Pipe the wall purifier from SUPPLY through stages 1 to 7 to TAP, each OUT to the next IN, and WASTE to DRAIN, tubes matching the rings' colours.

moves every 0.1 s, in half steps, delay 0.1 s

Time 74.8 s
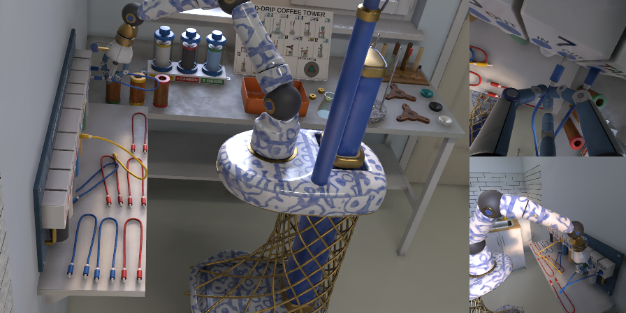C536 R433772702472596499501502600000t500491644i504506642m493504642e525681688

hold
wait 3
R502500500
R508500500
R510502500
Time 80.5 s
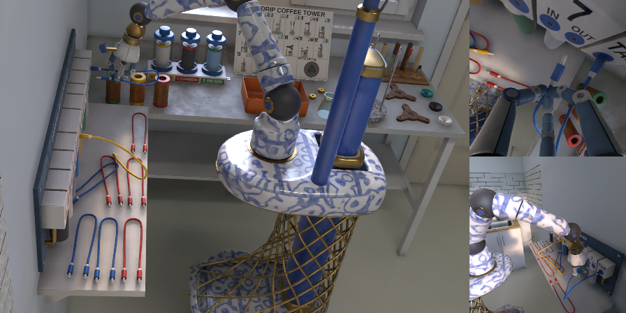C536 R439772704472596497494502600000t500491644i504506642m493504642e530680691

hold
hold
hold
R491498498
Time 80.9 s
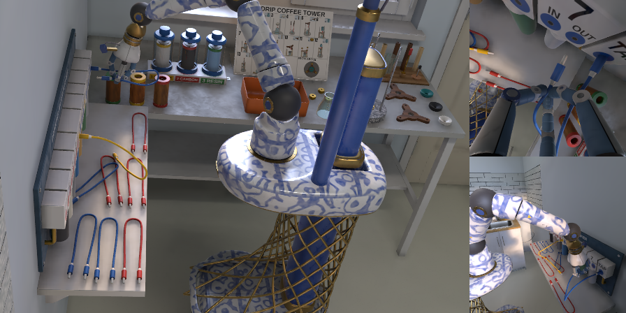C536 R439772704472596497493501600000t500491644i504506642m493504642e531680691

R485496495
R483496496
R483498498
R485498497
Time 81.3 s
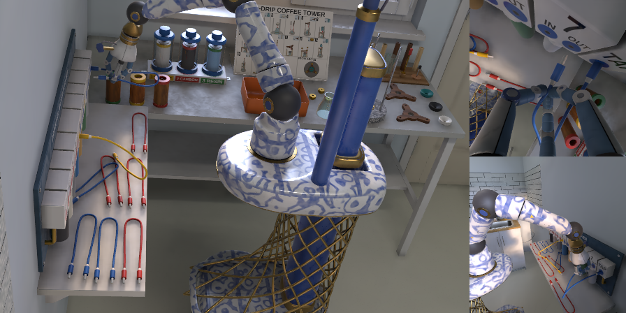C536 R436771703472596497493502600000t500491644i504506642m493504642e529681691

R487500499
R490500500
R492500500
R493498497
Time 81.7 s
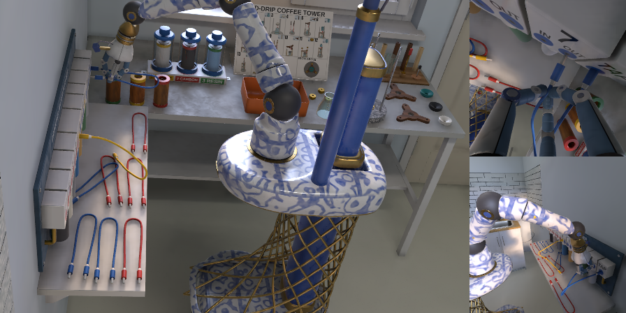C536 R434771703472596497493502600000t500491644i504506642m493504642e526682690

R495498497
hold
R496500501
hold
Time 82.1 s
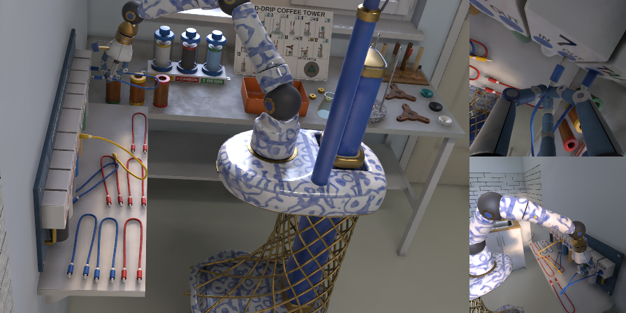C536 R433771703472596497493502600000t500491644i504506642m493504642e526683690

hold
R504500499
R508500500
R510498500
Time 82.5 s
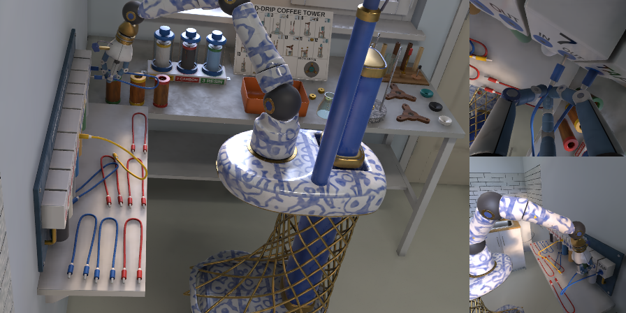C536 R434771703472596497493501600000t500491644i504506642m493504642e526682690

R508496500
R502496500
R496498499
R492500500
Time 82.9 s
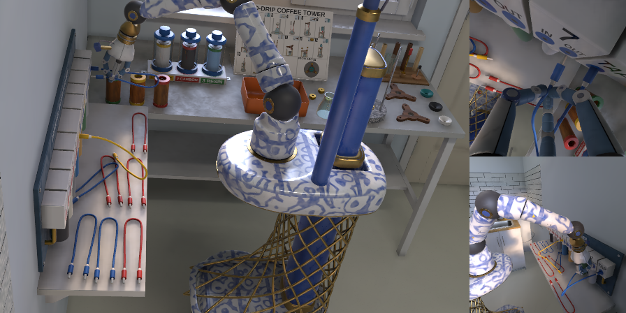C536 R435771703472596497493501600000t500491644i504506642m493504642e527681690

R492500500
R494498499
R496498499
R496500499
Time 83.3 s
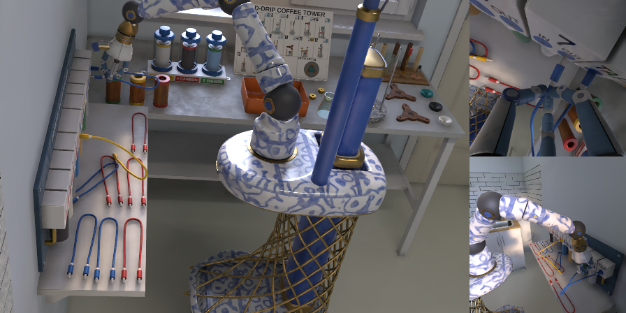C536 R433771703472596497493502600000t500491644i504506642m493504642e526682690

hold
hold
hold
R504500499
R508498500
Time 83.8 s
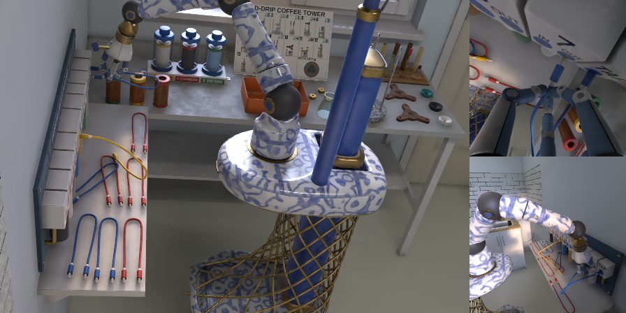C536 R433771703472596497493502600000t500491644i504506642m493504642e526682690

R508496500
R506494501
R502496500
R498498499
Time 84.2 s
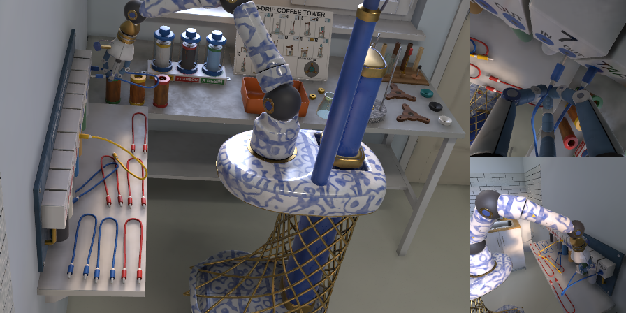C536 R435770703472596497493501600000t500491644i504506642m493504642e527681690

R494500499
R492500500
R494500499
R496500499
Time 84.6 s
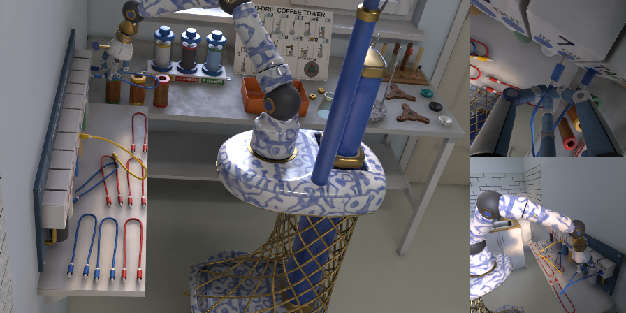C536 R433770703472596497493502600000t500491644i504506642m493504642e526682690

hold
R498498500
hold
hold
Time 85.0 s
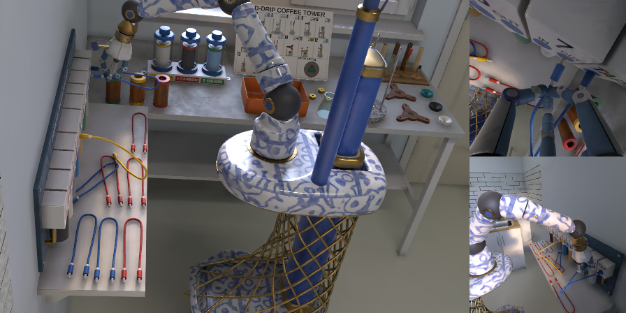C536 R433770703472596497493502600000t500491644i504506642m493504642e526682690

R498506500500502500500t500513493i487489490m515491491
R498510500t500512494i489490491m513492492
R494508499500502500500t500511495i490490493m512493493
R489502498i491491493
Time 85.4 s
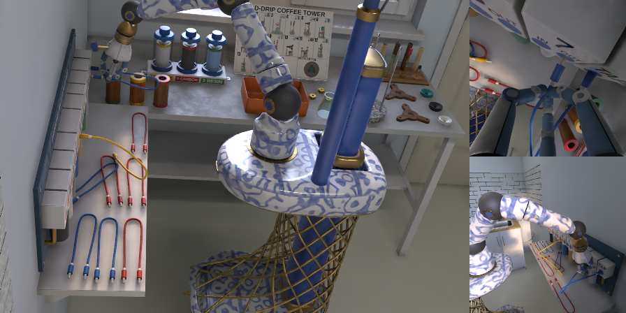C536 R433771703472596497494502600001t500491644i504506643m493504643e525683690

R487500499t500510495m511493493
R487502499i491491493m511493493
R487502497m511493494
R487500497
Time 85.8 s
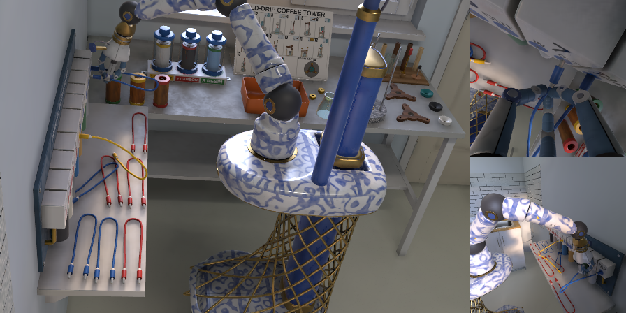C536 R431772703473596497495502600001t500491645i504506643m493505643e524684690

Ri492491494
hold
hold
hold
